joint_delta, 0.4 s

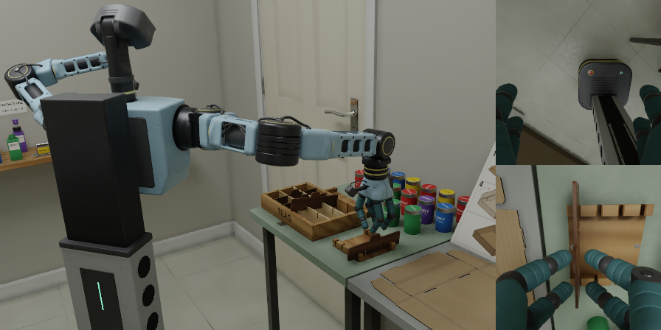R joints 83 129 -96 100 -87 78 102, 170 -635 85, 1 1 -100, 66 76 1, 11, tips 18 -14 131, 19 14 131, -19 15 131, -19 -14 131. L joints 139 63 -111 125 -59 97 -30, 346 222 293, 0 0 -100, 0 -100 0, 112, tips 19 66 131, 19 -66 131, -19 -66 131, -19 66 131. Torso joints 667. Base. Camera -1005 -790 649, 87 37 -31, 37 -93 -7

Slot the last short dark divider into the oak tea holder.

R506485452484487460494501t500499500i500501500m500500500r500500500 L501499501498502502500500 T498 B500500500
